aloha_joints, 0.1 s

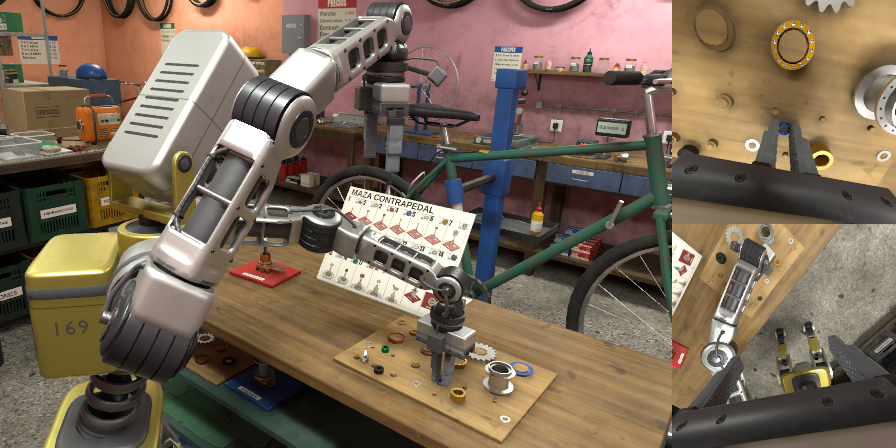R joints 150 -12 -132 39 -16 112 -138, 403 26 497, 0 0 -100, 0 -100 0, 110. L joints 85 5 -107 44 -80 74 73, 578 71 26, 0 0 -100, 56 -83 0, 15. Torso joints 406. Base. Camera 121 -815 661, 23 92 -31, 97 -23 3
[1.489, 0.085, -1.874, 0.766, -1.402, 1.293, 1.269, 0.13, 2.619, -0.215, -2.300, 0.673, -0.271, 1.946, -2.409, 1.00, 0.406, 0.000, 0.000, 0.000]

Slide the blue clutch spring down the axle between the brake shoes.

[1.499, 0.090, -1.872, 0.778, -1.399, 1.301, 1.274, 0.00, 2.619, -0.215, -2.300, 0.675, -0.271, 1.946, -2.409, 1.00, 0.406, 0.000, 0.000, 0.000]
